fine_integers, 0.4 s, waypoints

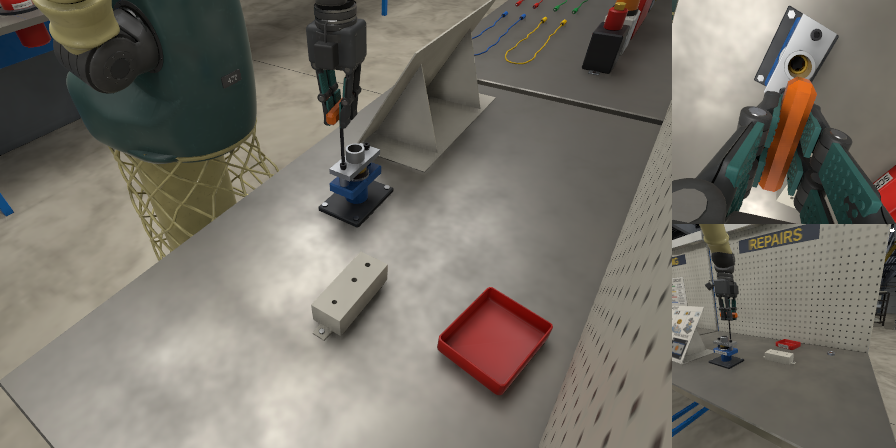R 605 -116 1091, 0 0 -100, 98 17 0, 17. Base. Camera 1014 -677 1458, -46 58 -67, 82 57 -6
60482,-11631,109063,-20171,-24034,48,1651,0,0,0

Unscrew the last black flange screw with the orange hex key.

60357,-11665,109112,-28262,-13868,52,0,-6,6,-1
